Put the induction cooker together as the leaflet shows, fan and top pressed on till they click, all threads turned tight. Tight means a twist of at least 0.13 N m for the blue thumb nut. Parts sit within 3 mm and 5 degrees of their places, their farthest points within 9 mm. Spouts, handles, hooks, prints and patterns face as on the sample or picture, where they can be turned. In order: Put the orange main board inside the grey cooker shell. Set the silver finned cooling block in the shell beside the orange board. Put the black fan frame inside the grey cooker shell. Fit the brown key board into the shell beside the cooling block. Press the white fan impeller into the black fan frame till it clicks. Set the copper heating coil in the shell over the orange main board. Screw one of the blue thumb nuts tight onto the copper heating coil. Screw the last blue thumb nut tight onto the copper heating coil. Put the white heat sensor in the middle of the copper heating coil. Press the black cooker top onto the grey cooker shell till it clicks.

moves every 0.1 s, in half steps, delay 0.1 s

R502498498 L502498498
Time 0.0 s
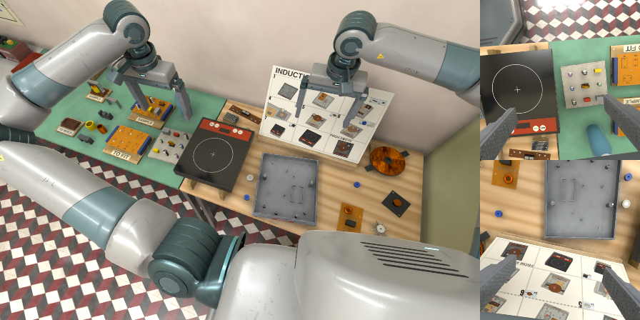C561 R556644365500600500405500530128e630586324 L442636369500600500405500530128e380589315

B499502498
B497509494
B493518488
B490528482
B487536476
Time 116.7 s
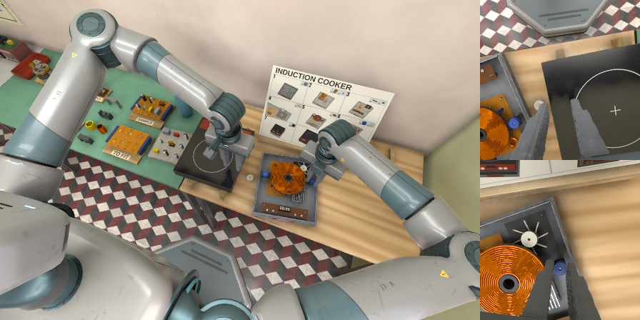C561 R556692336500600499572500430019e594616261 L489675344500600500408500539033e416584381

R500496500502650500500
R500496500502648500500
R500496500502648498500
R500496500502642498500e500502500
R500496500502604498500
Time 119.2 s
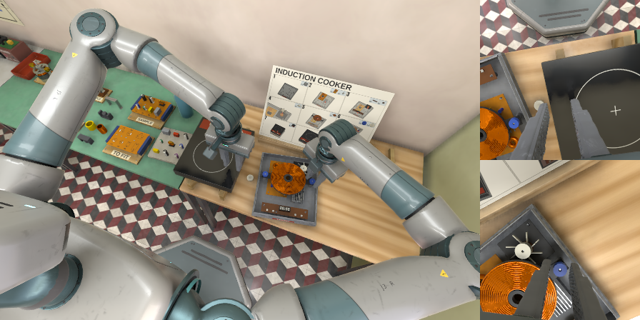C561 R557692336500600500562500422028e594616261 L489675344500600500408500539033e416584381

R498496498500352500500
R498496500500352500500
R498498500500352502500e499496504
R498498500500352502500
R498498498500352500500
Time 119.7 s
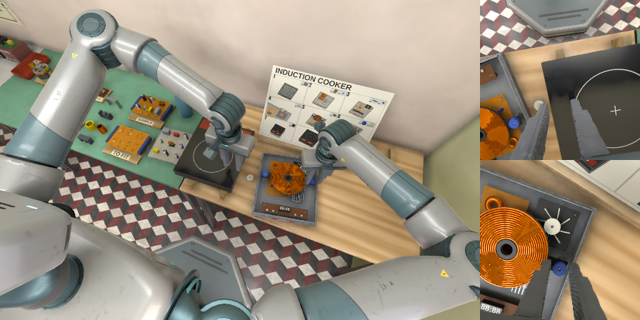C561 R557692336500600500599500510028e594616261 L489675344500600500408500539033e416584381

R498498498500352500500
R498498498500352500500e499498504
R498498498500352500500
R498498500500352500500
R498498498500352500500e500494502
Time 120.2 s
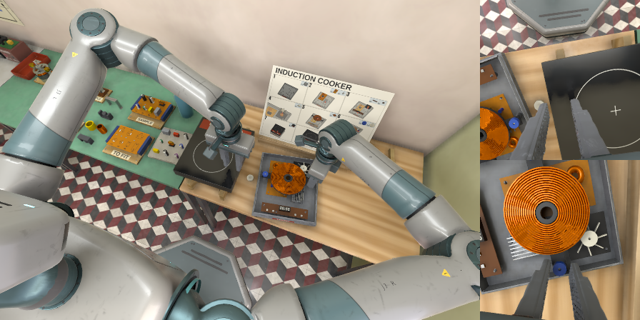C561 R557692336500600500545500589028e594615261 L489675344500600500408500539033e416584381

R498496500500352500500
R498496500500352500500
R498498498500352500500
R498498498500352500500e499498504
R498498498500352500500
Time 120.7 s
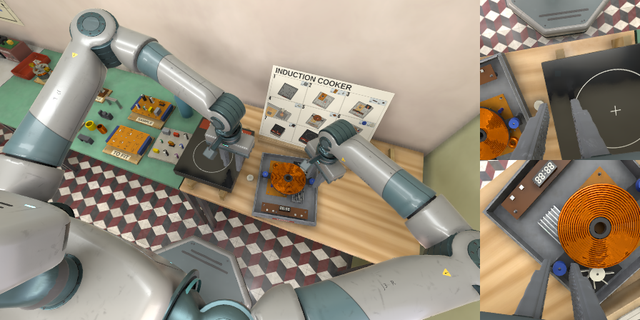C561 R557692337500600500449500586028e594614261 L489675344500600500408500539033e416584381

R498498498500352500500
R498498500500352500500
R498498500500358500500e499494506
R498498498500396500500
R498496498500438500500
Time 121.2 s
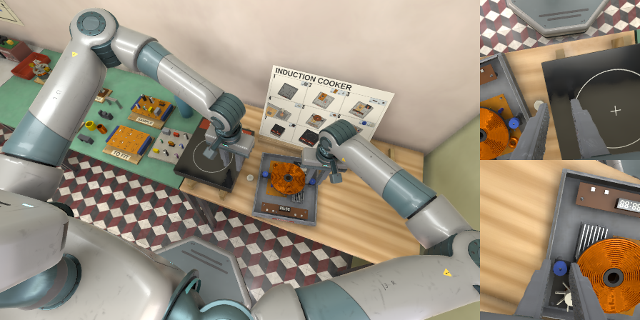C561 R557692337500600500400500505028e594614261 L489675344500600500408500539033e416584381

R498496498
R500498498500492498482
hold
R498498500
hold
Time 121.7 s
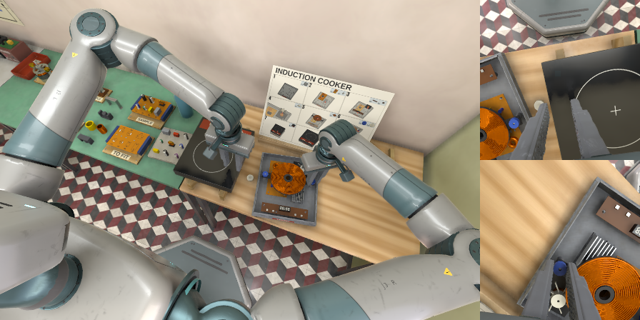C561 R557692336500600500403500478019e594613261 L489675344500600500408500539033e416584381

R498498500500508500500
R498498500500544500500
R498498500500586500500
R498498500500620500500
R498498500500638498500
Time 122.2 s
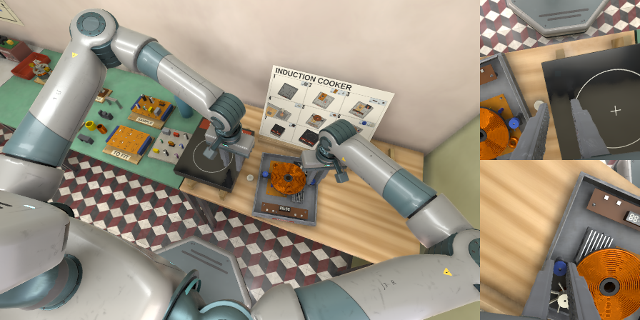C561 R557692336500600500400500504019e594613261 L489675344500600500408500539033e416584381

R498498500500644498500e500502502
R498498500500646498500
R498498500500644498500
R498498500500644498500
R498498500500644498500e500502502
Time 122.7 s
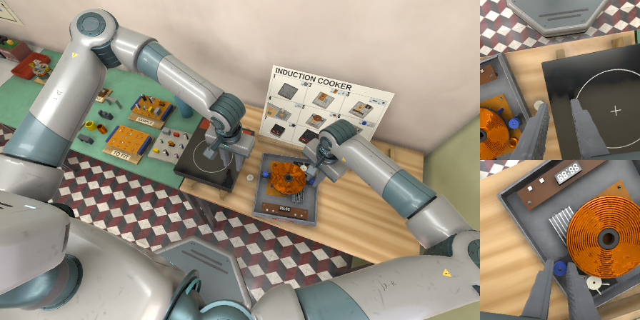C561 R557692336500600500446500584019e594614261 L489675344500600500408500539033e416584381

R498498500500646498500
R498498500500646498500
R498498500500646498500
R498498500500646500500e499500504
R498498500500646500500
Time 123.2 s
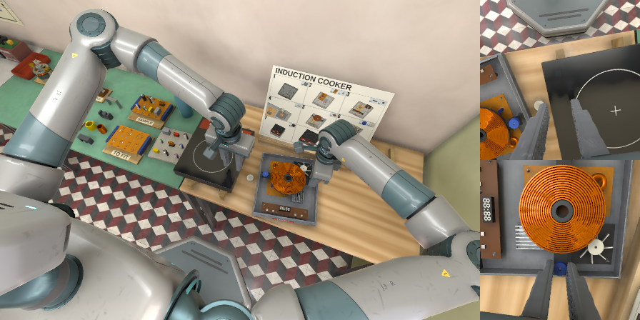C561 R557692336500600500540500592019e594615261 L489675344500600500408500539033e416584381

R498498500500646500500
R498498500500646500500
R498498500500646500500
R498498500500646500500e499502504
R498498500500646498500
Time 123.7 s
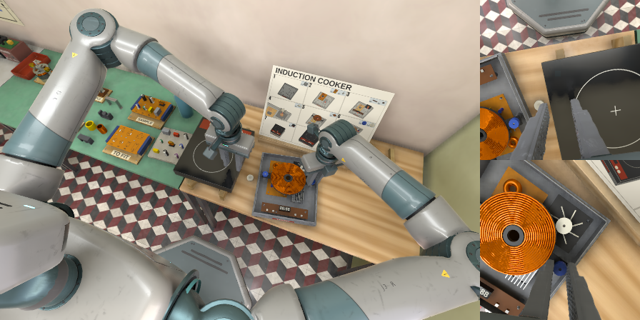C561 R557692336500600500598500518019e594615261 L489675344500600500408500539033e416584381

R498498500500646498500
R498498500500646498500
R498498500500646498500
R498496500500646498500e500500502
R498496500500646498500
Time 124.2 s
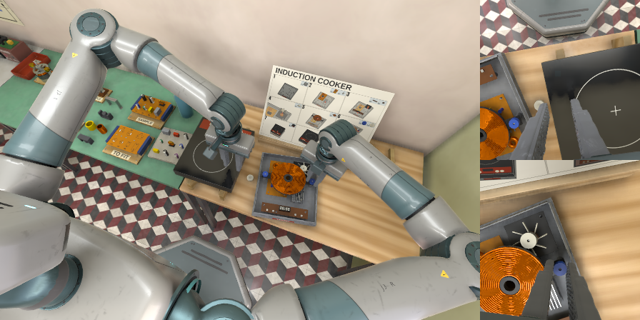C561 R557692336500600500569500428019e594616261 L489675344500600500408500539033e416584381

R498496500500644498500
R498496500500644498500
R498496500500646498500
R498496500500638498500e499506504
R498496500500602500500
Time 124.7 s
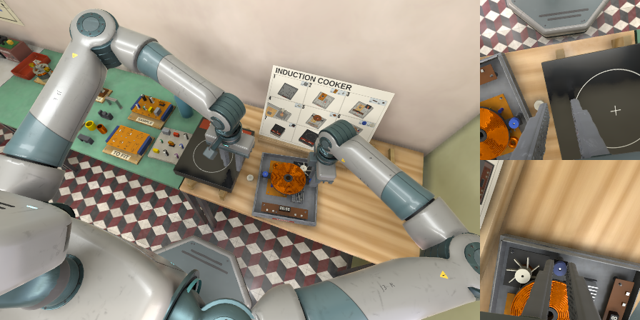C561 R557692336500600500479500402019e594617261 L489675344500600500408500539033e416584381

R498496500500560500500
hold
hold
hold
hold
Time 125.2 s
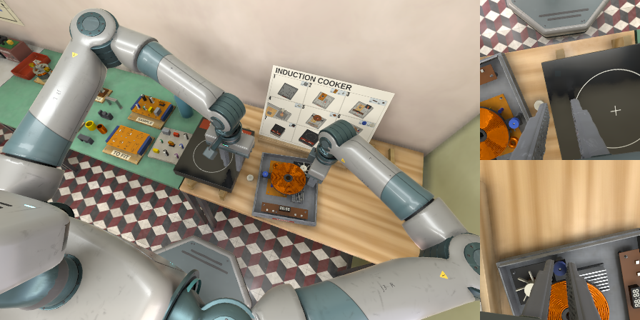C561 R557692336500600500446500416019e594617260 L489675344500600500408500539033e416584381

R498496500500500500510
R498496500500498500509
hold
hold
R500498498500492500500
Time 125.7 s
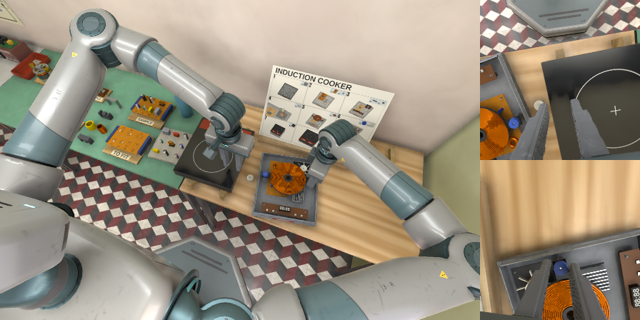C561 R556692337500600500446500416028e594617261 L489675344500600500408500539033e416584381

R500498498500458500500
R498498498500416500500e500496502
R498498498500382500500
R498498498500366500500
R498498498500360500500
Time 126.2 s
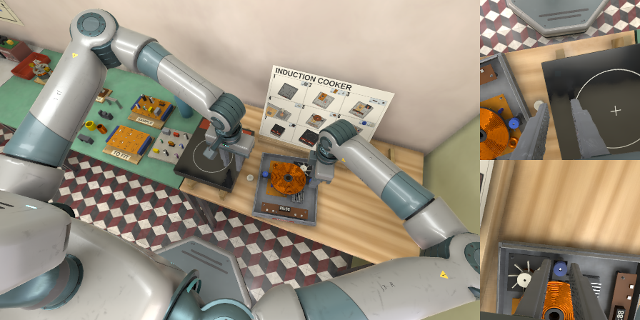C561 R557692337500600500486500401028e594617261 L489675344500600500408500539033e416584381

R498498498500358500500e499496504
R498498498500358500500
R498498500500358500500
R498498500502358500500
R498498500502358500500e499494504
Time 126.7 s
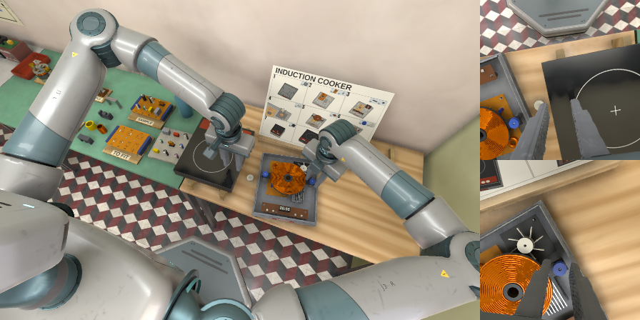C561 R557692336500600499573500432028e594616261 L489675344500600500408500539033e416584381

R498496498500358500500
R498496498500358500500
R498498498500358500500
R498498498500358500500
R498498498500358500500e500494502
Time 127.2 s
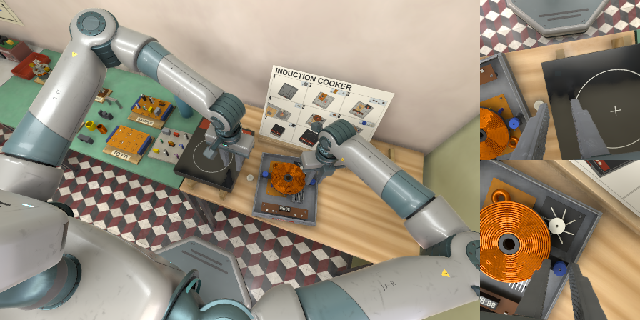C561 R557692336500600500598500520028e594615261 L489675344500600500408500539033e416584381

R498498498500358500500
R498498500500358500500
R498496500500356500500
R498498498500356500500
R498498498500358500500e499498504
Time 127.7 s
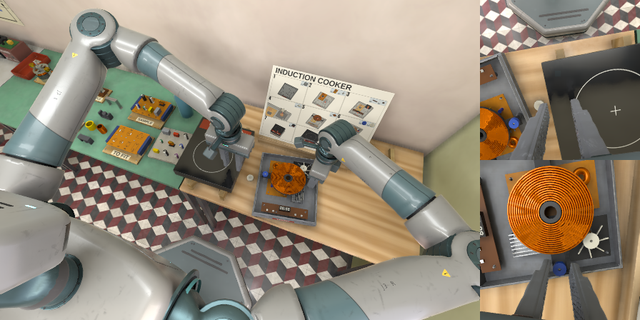C561 R557692337500600500539500592028e594615261 L489675344500600500408500539033e416584381

R498498498500358500500
R498498500500358500500
R498498500500358500500e499492506
R498498500500358500500
R498496498500358500500
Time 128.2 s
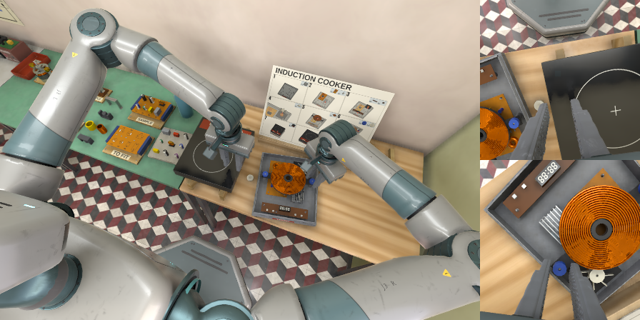C561 R557692336500600500447500585028e594614261 L489675344500600500408500539033e416584381

R498496498500358500500
R498496498500358500500
R498498498500364500500
R500498500500400498500e499494506
R498498500500442498500
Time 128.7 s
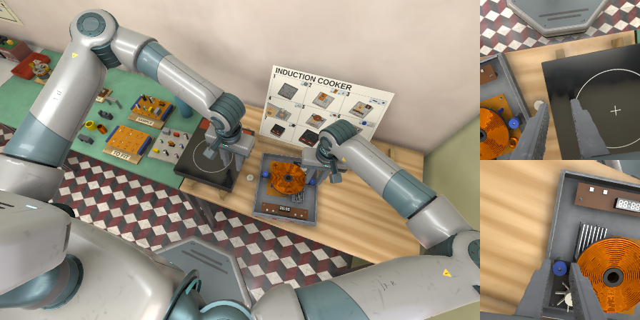C561 R557692336499600500400499507028e594614261 L489675344500600500408500539033e416584381

hold
R498498498500492500482
hold
hold
hold
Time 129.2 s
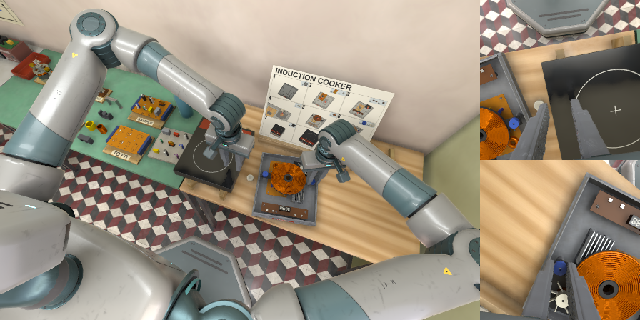C561 R557692337500600500401500490019e594613261 L489675344500600500408500539033e416584381

R498498498500508500500
R498498498500544500500
R498498498500586500500
R498498498500622500500
R498498498500638500500
R498498498500644500500e499502504
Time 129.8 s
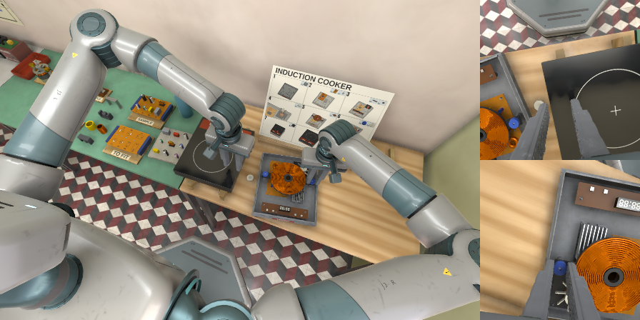C561 R557692337500600500403500524019e594614261 L489675344500600500408500539033e416584381

R498498498500646500500
R498498498500646500500
R498498498500646500500
R498498498500646500500e499504504
R498496498500646500500
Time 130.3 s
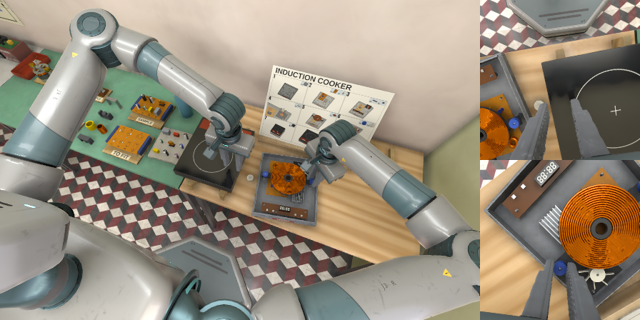C561 R557692336500600500466500594019e594614261 L489675344500600500408500539033e416584381

R498496500500648500500
R498496500500648500500
R498496500500648500500e499504504
R498496500500646500500
R498496500500646500500
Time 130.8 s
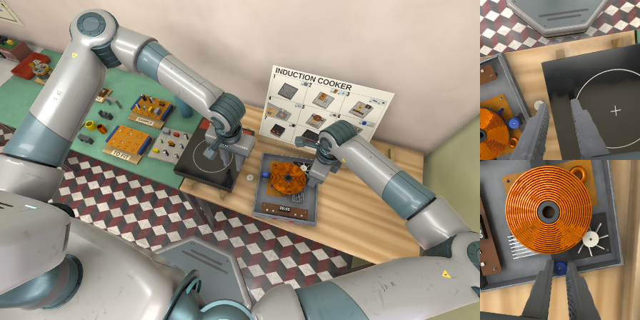C561 R557692336500600500560500580019e594615260 L489675344500600500408500539033e416584381

R498496500500644500500e499504504
R498496500500632500500
R498496500500616500500
R498496500500598500500
R498496500500584500500e497498508
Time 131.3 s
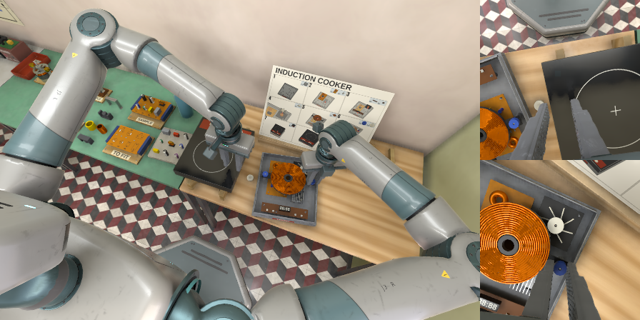C561 R557692336500600500600500500019e594616260 L489675344500600500408500539033e416584381

R498496500500578500500
R498496502500574500500
R498496502500574500500
R498496500500570500500
R500496500500560498500
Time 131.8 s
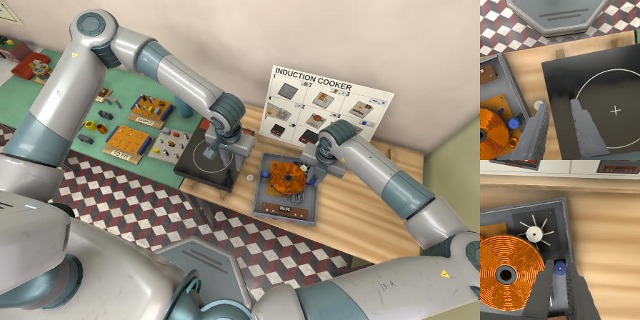C561 R556692336500600500586500448019e594616261 L489675344500600500408500539033e416584381

R500496500502544498500
R498498498500492500500
hold
hold
hold
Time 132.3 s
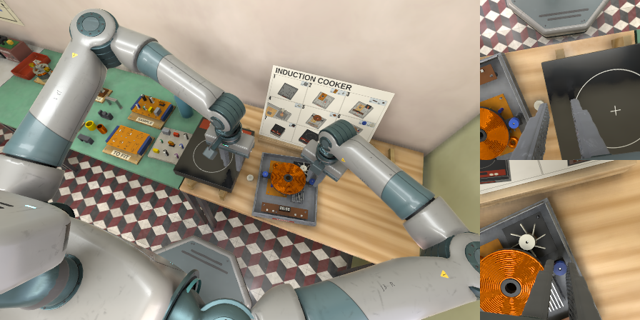C561 R556692336500600500574500433019e594616261 L489675344500600500408500539033e416584381

hold
R498498500500520500500
R498498500500540500500
R498498500500542500500
hold
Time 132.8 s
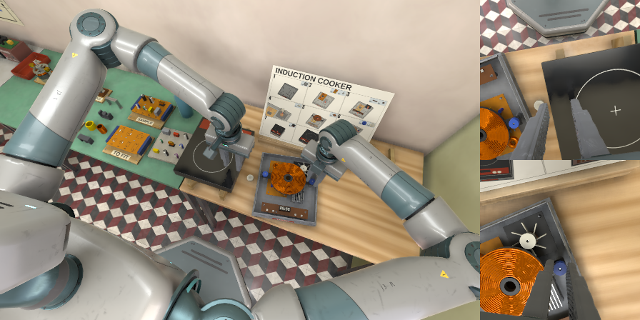C561 R556692336499600499572500431019e594617261 L489675344500600500408500539033e416584381

R498498500500514500500
hold
hold
hold
R498498498502502498514
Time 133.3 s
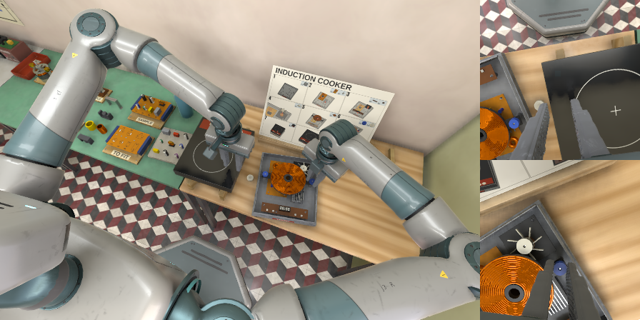C561 R556692336499600499563500422019e594617261 L489675344500600500408500539033e416584381

hold
hold
R498498498500500500500
hold
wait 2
R498488500 L500492498500504500500
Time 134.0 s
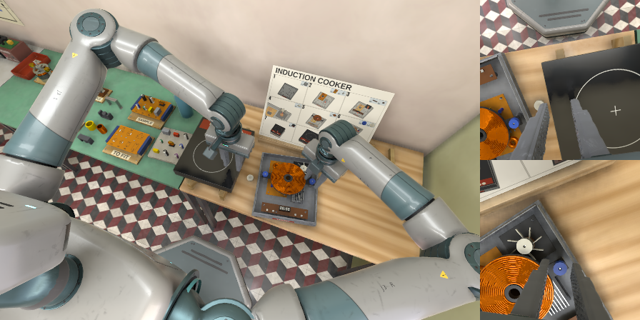C561 R556692336499600500563500422033e594617260 L489675344500600500408500539033e416584381

R502478500 L502486500500510500503
R518464498 L508482499502522500500
R542456496 L512482500502536500500
R576452494e510474466 L520486499504550499500
R604454492 L524488501504562501500
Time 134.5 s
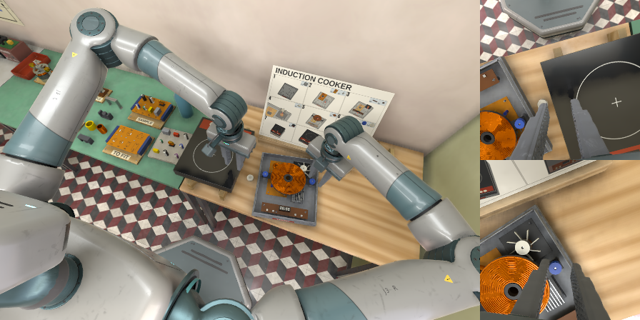C561 R560687336499600500563500422033e594615259 L490672344500600501414499550033e417583380

R626456491 L529492502504572501500
R636460489 L531494502504576501500
R638460489 L531500502504578501500e531514492
R634462490500498498500 L531508502505578503500
R622464489 L531524502505578503503
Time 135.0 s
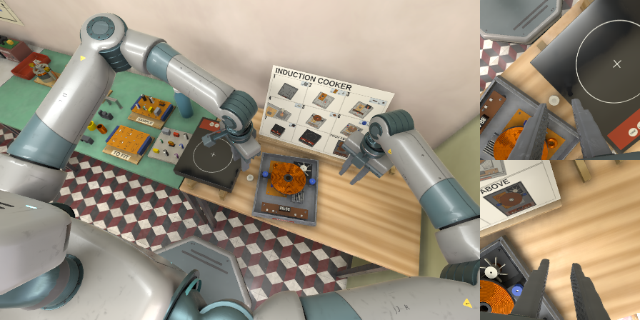C561 R585680334499600500563501422033e596612250 L496671344500600504447497585036e421586379

R604470490 L531542502505578503500
R576478494 L527572502505570503500
R552484495 L523596503505560503500
R528490496 L514604500504542501500e534568495
L508596499502526500500e526562496
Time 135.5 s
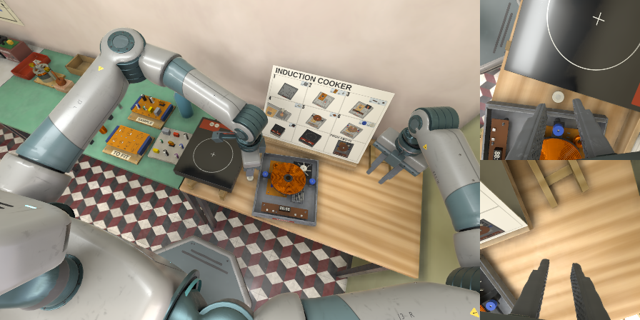C561 R602675332499600499564500423033e597610248 L502683345499600506492494600039e428594378

R504496497 L504572499
L500550498
R498496500 L498528498500502500500
hold
hold
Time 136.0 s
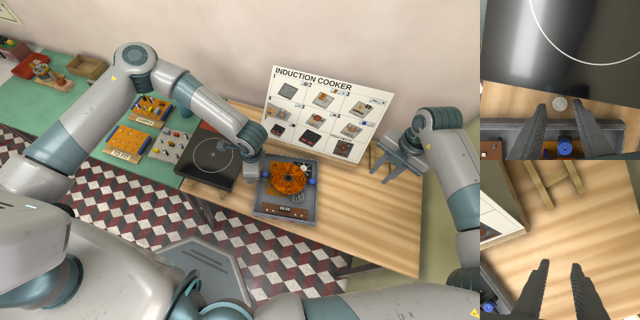C561 R604675332500600499563500423033e597610247 L503696345500600507501493600039e431602377

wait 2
L498502500
L500508502500500498500
L500518502
L500524502
L498524502
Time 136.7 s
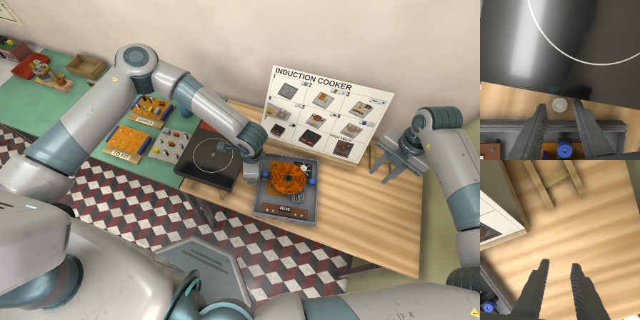C561 R604675332500600499563500423033e597610248 L503697345500600507501493600039e431604378

L498518502
L498510502
L498504500
hold
L498500498502500500496
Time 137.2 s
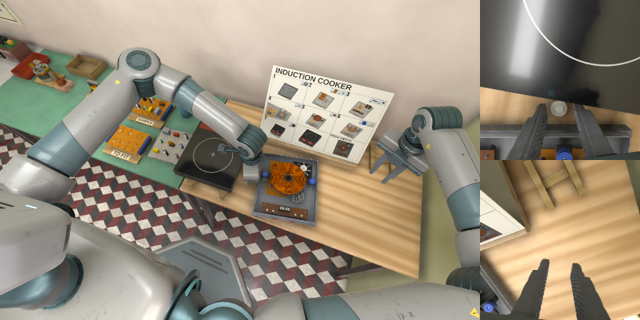C561 R604675332500600499563500423033e597610248 L503701345500600507501493600039e432606378

hold
L498498498500500500496
hold
L498498500500500498496
hold
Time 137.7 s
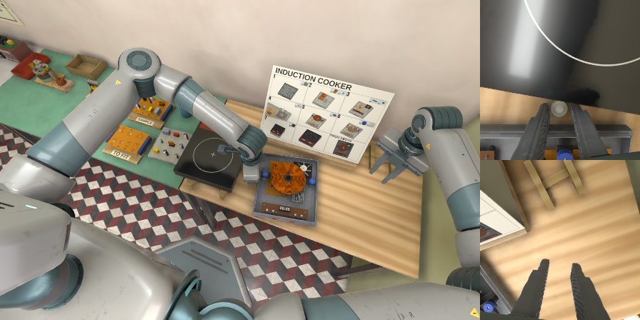C561 R604675332500600499563500423033e597610248 L503701345500600507501493600031e432606378

L498498500500500500496
L498498498500500500500
L498498498500500500496
hold
hold
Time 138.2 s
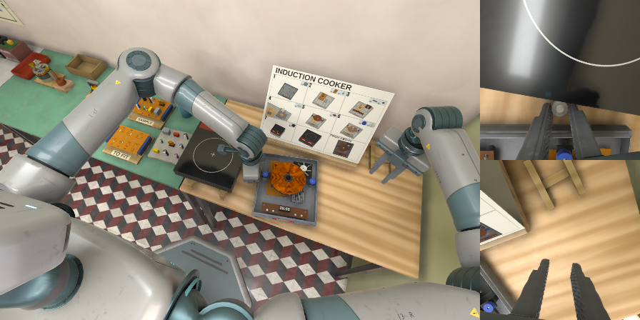C561 R604675332500600499563500423033e597610248 L503701345500600507501493600023e431606378

hold
L498488500
L498476498
L500454498500502500500
L506434497500504500500e499456496
L525418494500512500500
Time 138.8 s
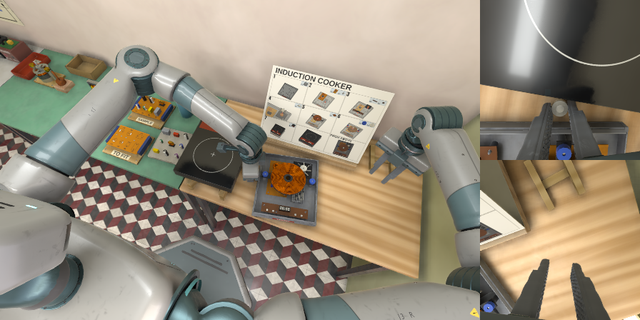C561 R604675332500600499563500423033e597610248 L503698345501600507501493600023e431605378

L547412492500522500500
L577426487500536500500
L603446486500548500500
L621470481500556500500
L627490481502558498500
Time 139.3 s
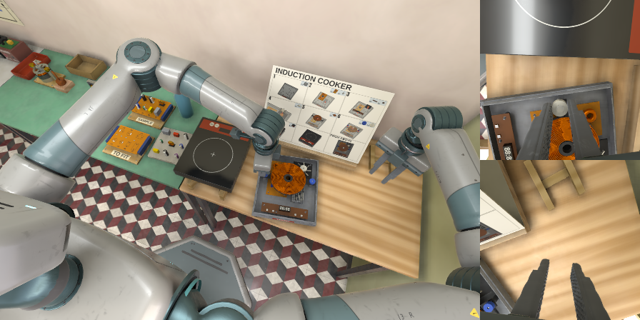C561 R604675332500600499563500423033e597610248 L516684343501600506521493598023e437597373

L615508482502552498500e585532440
L595520485502542498500e571534446
L561528492502528498500e551530461
L534528495
L512522498
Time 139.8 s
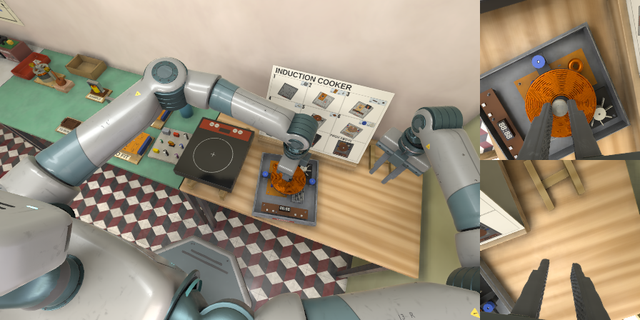C561 R604675332500600499563500423033e597610248 L535686340503600506549493587023e453602362

hold
hold
hold
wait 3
L498502500500502498500
L498506500
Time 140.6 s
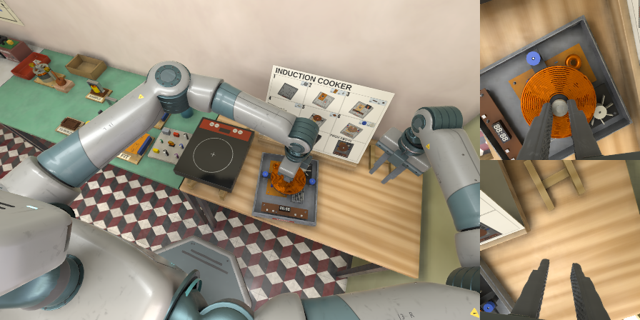C561 R604675332500600499563500423033e597610248 L537688340504600506550493586023e454604361

L498510500
L498512498
L498512498
L498512498
L498512500
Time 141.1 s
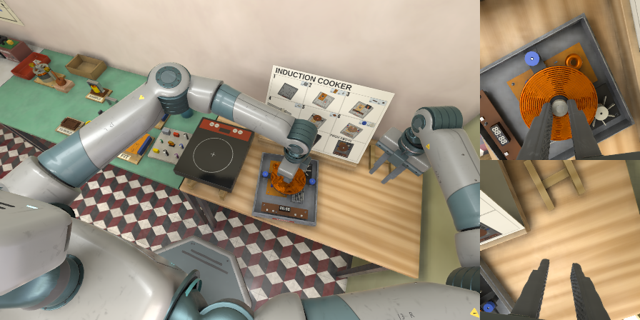C561 R604675332500600499563500423033e597610248 L537691340505600506551492586023e454606362

hold
hold
L498498498
hold
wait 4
L498498498500500500510
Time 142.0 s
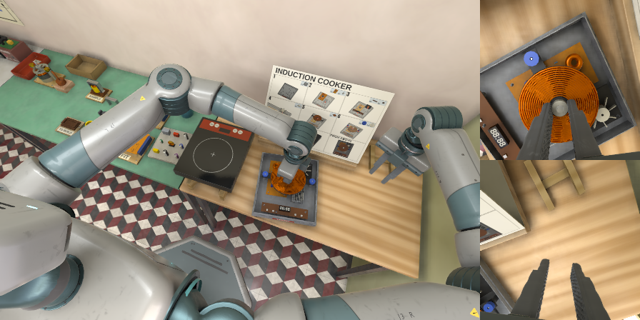C561 R604675332500600499563500423033e597610248 L537692340505600506551492586023e454607362

L498498498500500500508
hold
L498498500
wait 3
R496488501500498500517 L498488498
R490476503500494500534 L496476499
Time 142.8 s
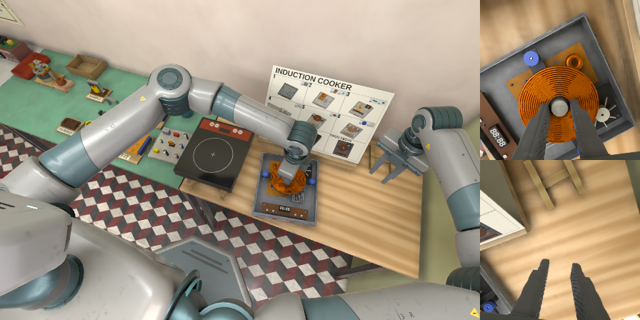C561 R604675332500600499563500423033e597610248 L537692340505600506551492586031e454607361

R473460512500480500500 L492452499500496500500
R453452523500462500516 L484432498500490500517
R428454536500440500500 L459418494498472498500
R409464545500422500517 L428416488496454499523e448438533
R396476551500412500500 L399432486495438497500e428440546
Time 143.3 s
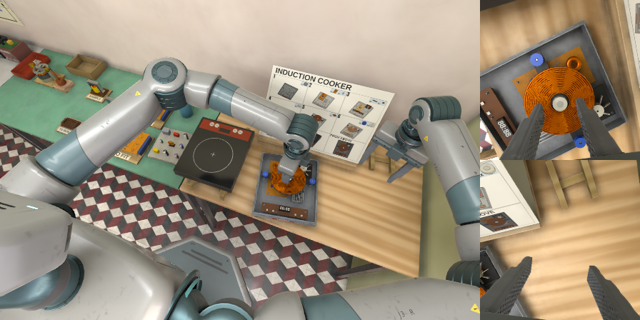C561 R598668335500600500575500434083e596608251 L535683340504600506547492588048e452601363

R391484555500408500500 L383450484494426499517e418448550
R391492555500406500500 L374474481494420499500e418460548
R391496555500406502500 L370486481494416499518
R391498555500404502500 L370496479494416499500
R389498556500404502500 L368498480494416501500
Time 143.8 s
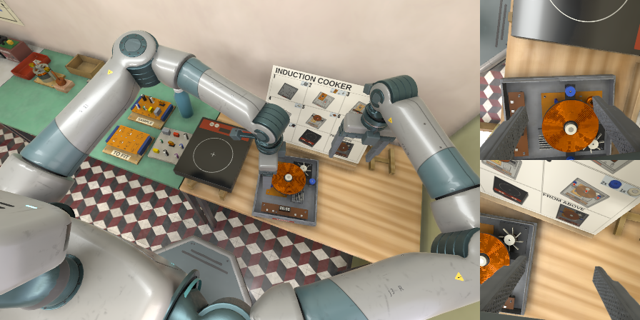C561 R578666346500600499599500490100e593606264 L514674337504600505501495600100e437591372

R389498556500404502500 L368500480492416501500
R389498556500406502500e465496584 L368500480492416501500e414478532
R391498555500406502500 L368500482494416501500
R389498556500406500500 L368500480494416501500
R388498554502406500500 L370504479494416503500
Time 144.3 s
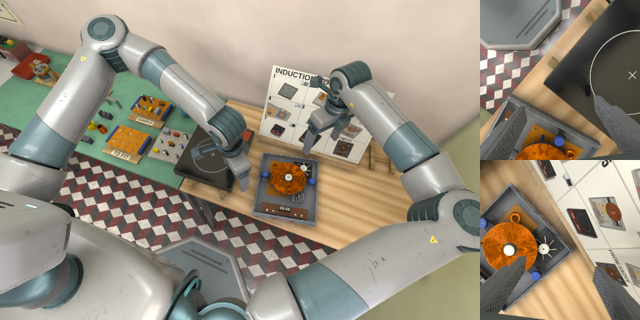C561 R557666358500600499585501552100e587606279 L489674335503600503447499585100e420586380

R389498556502406502500 L374506481494418503500
R391498555500406502500 L387512483496428503500
R391498555500404502500 L403516485496438503500
R391498555500404500500 L430520489498456502500
R391498555502404500500 L455520492498470500500
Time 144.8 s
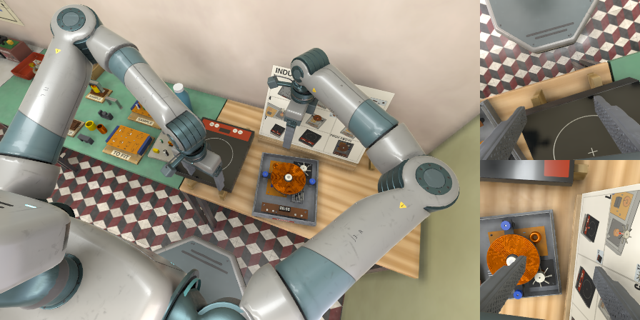C561 R536666369500600499537501593100e578606296 L466675332501600501412500547100e404583384

R391498555502406502500 L475514495
R391498555500406502500
R391498555500406502500 L495502497
R391498555500404500500
R391500555502404500500
